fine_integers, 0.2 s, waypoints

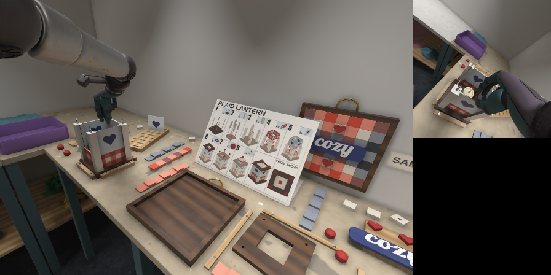R 479 85 217, -1 12 -99, -8 99 12, 12, tips 15 34 125, 23 60 125, 6 60 125, -10 40 66, -21 39 60. Base. Camera 239 -646 466, 67 62 -41, 69 -72 4
47922,8462,21727,1281,-31272,-1819,1175,1482,3366,12458,2346,6044,12519,642,6037,12499,-990,4044,6620,-2149,3869,5973,0,0,0

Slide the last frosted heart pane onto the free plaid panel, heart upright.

47945,8420,24362,1280,-31275,-1815,1209,1476,3371,12460,2343,6043,12517,644,6015,12520,-998,4030,6592,-2099,3924,5914,0,8,0
